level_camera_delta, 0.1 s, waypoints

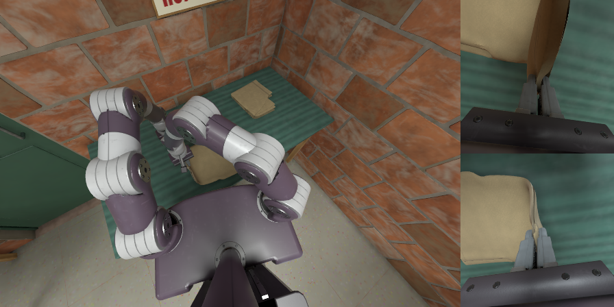R -221 720 315, -1 100 0, -85 -1 -53, 8. L -303 718 437, 0 100 1, -85 0 -53, 10. Base. Camera 1653, 0 89 46, 100 0 0

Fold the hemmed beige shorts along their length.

R504496503500500500498 L504496503500500500498
